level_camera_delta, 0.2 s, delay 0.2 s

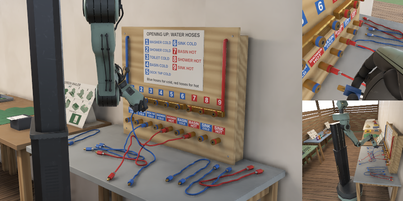R -68 452 1966, 12 84 53, 77 26 -59, 3, tips 22 42 128, 24 73 131, 8 54 75, -14 52 67. Base. Camera 683, 0 20 98, 100 1 0

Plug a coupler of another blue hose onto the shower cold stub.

R521489538501518502497t504523487i505478486m500499500r500500500 B500500500
